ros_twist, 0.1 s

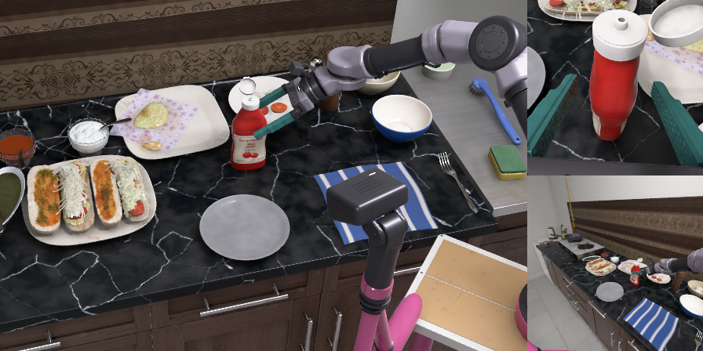R 417 678 130, -52 65 -55, 78 62 0, 80. Camera -982 -34 1425, 66 32 -68, 47 -88 4

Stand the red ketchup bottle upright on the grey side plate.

twist: {linear: {x: -0.056, y: 0.071, z: -0.080}, angular: {x: 0.00, y: 0.00, z: 0.00}}
gripper: {position: 0.080}
